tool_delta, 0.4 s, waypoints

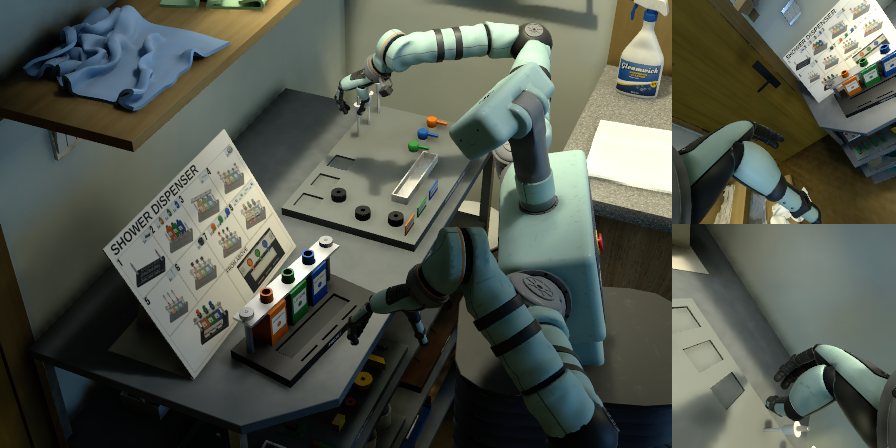R 14 1165 1922, 0 99 14, -94 -4 33, 18, tips 12 24 104, 20 55 105, 5 55 105. L 57 1014 1031, 0 100 0, 99 0 -15, 81, tips 13 10 103, 18 -89 104, 3 -90 105. Base. Camera 1329, -1 61 79, 100 2 0

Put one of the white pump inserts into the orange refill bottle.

R390521523500516511501t500499500i500500500m500501501 L501500500 B500500500
